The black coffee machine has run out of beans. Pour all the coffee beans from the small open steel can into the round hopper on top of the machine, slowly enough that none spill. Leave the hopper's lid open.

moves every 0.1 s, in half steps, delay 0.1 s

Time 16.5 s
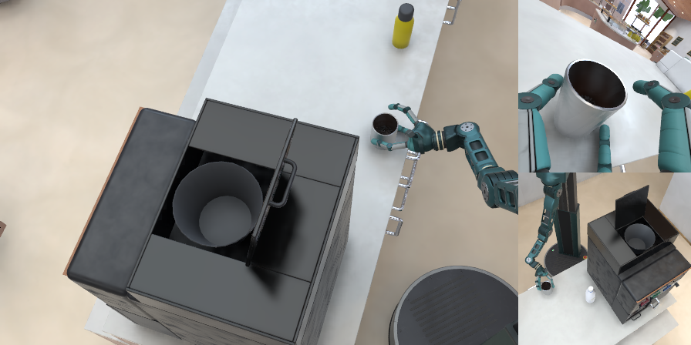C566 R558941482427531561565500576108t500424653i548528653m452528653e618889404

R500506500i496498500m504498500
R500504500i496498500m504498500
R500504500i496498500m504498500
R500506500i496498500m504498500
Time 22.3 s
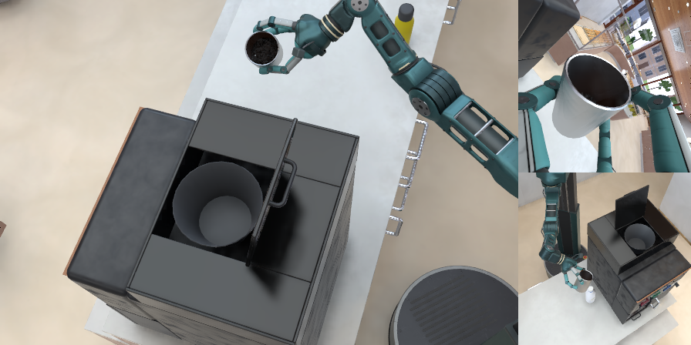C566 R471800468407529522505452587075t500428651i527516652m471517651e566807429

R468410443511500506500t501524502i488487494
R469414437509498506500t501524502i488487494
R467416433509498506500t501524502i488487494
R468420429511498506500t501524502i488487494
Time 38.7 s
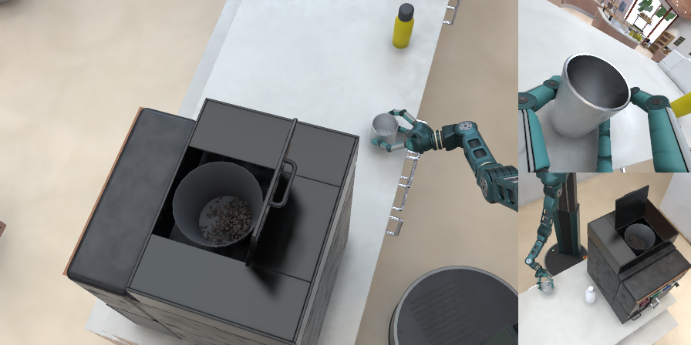C566 R557943483427532561564499577073t500427651i526515652m473516652e618888406

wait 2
R500502500t500514502i491495497m508495497
R500504500t500501500i499500500m501500500
Rt500499500i501500500m499500500
R500500498t500499500i501501500m498501500
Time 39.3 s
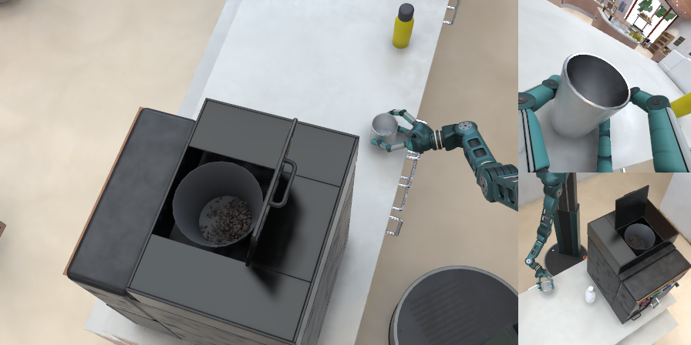C566 R557943483427532561564499577075t500425650i526515653m473516652e618887407

R500494498t500499500i502501500m498501500
R500486498t500499500i502501500m497502500
R500474500t500497501i512507500m487507500
R502466500t500496502i521512500m475514500
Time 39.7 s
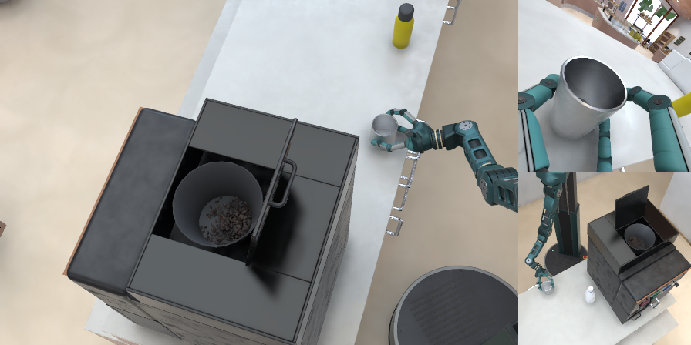C566 R557940483427533561564499577084t500422650i530518653m468519652e618889404

R502456498t500494502i528516500m473516500
R505444495t500496502i526515500m476514500
R512432490t500497501i522513499m482511500
R519422485t500498500
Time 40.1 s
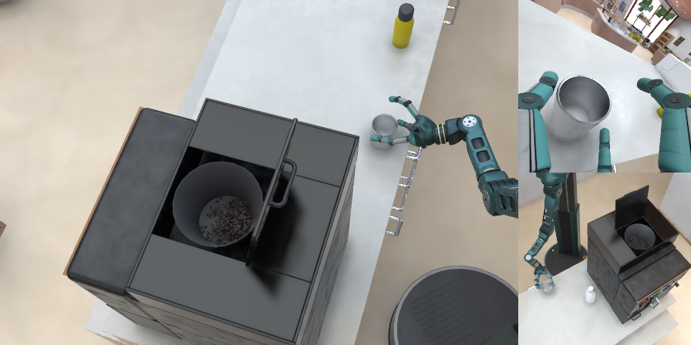C566 R559929482428533560564499577135t500416652i561535653m437536653e619892397

R526416478
R534418472
R536430470t500501501
R533444473
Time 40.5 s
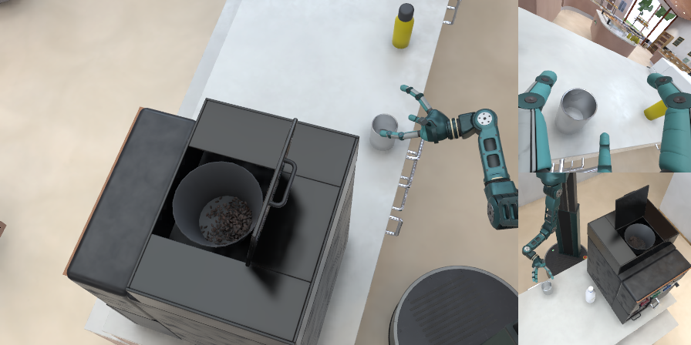C566 R565913477428533561564499577145t500414652i568539653m432539653e621895390

R524464482t500501500
R512482490500500500500t500501500
R505494495t500502500
R500498498t500503500
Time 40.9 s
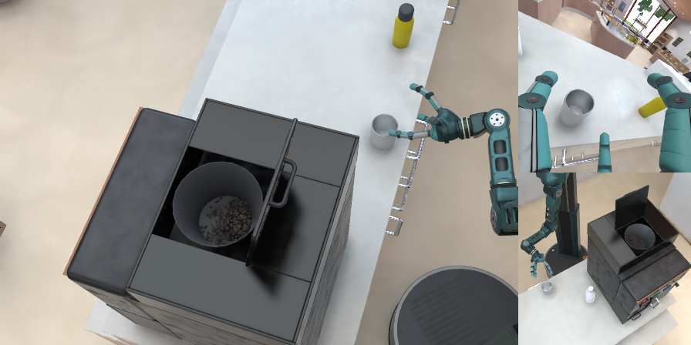C566 R569907473428533561564499577144t500416653i568539652m432539653e623896386

Rt500504500
Rt500504500
hold
hold
